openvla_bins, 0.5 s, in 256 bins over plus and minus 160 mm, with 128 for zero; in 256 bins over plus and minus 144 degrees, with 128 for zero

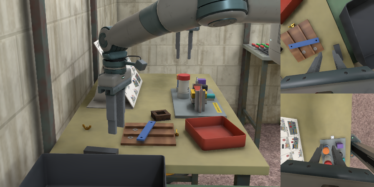R 198 -171 1546, 1 96 29, 96 7 -26, 39. L -70 97 1005, 0 96 29, -36 27 -89, 45. Base. Camera 454, 0 -96 -29

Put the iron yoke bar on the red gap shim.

128 128 128 128 128 128 79 105 151 109 128 122 126 89 128 128 128
